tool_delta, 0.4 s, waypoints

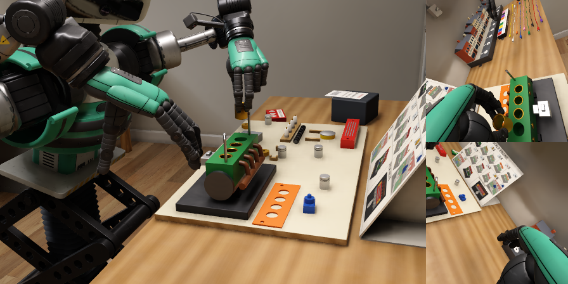R -99 229 582, 1 100 0, 99 -1 16, 96, tips 15 -12 123, 21 106 124, 4 106 125, -13 107 122, -28 104 102. L 45 263 969, 0 100 0, -17 -1 99, 19, tips 16 -30 124, 24 -64 125, 7 -64 126, -10 -43 56, -22 -41 51. Base. Camera 1256, -2 34 94, 100 6 0

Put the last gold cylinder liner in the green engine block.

R500500500t500500500 L502500543501501500485t501486496i499507498m500506498r500501500l501500501 B500500500
